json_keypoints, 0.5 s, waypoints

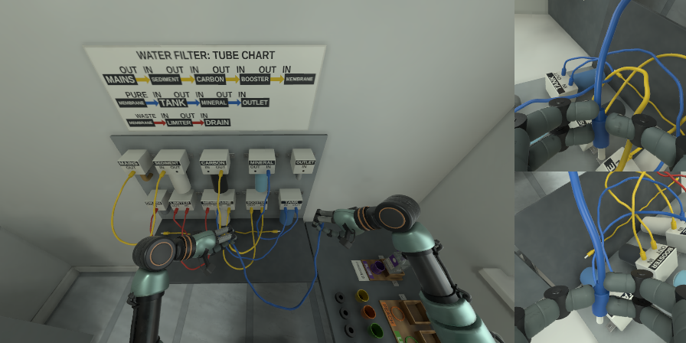R 446 -209 343, 33 46 -82, 35 75 56, 6, tips 0 -12 130, 12 10 131, -12 12 131. L 415 85 319, 45 -62 -64, -22 61 -76, 5, tips 0 12 130, 12 -9 131, -12 -11 132. Base. Head 0 41. Camera 136 -1 861, 75 0 -66, 0 -100 0
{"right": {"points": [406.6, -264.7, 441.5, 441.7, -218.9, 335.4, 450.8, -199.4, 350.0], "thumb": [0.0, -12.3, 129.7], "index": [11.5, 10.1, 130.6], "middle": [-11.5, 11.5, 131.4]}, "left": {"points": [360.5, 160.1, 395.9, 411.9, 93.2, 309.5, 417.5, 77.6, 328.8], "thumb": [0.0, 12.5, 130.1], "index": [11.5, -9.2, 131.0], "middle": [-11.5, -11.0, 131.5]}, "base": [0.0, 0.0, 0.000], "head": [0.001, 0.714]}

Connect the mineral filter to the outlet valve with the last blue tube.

{"right": {"points": [462.8, -266.3, 496.0, 493.9, -198.0, 401.9, 495.7, -183.1, 415.4], "thumb": [0.0, 5.3, 117.1], "index": [11.5, -3.0, 122.5], "middle": [-11.5, -4.4, 122.3]}, "left": {"points": [441.3, 131.1, 463.6, 479.1, 40.1, 394.2, 479.5, 29.6, 411.2], "thumb": [0.0, -6.0, 116.7], "index": [11.5, 4.5, 121.4], "middle": [-11.5, 6.5, 121.0]}, "base": [-0.1, -0.1, 0.000], "head": [0.001, 0.716]}
